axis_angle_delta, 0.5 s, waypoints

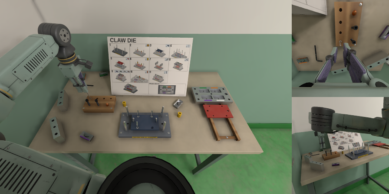R 669 301 113, -1 -1 -100, -100 0 1, 17. Base. Head 0 49. Camera 234 0 544, 66 0 -76, 0 -100 0

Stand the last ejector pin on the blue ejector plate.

position: -0.1 -0.1 -3.6; rotation: 0.97 -0.22 0.02 0.7
base: 0.0 0.0 0.0
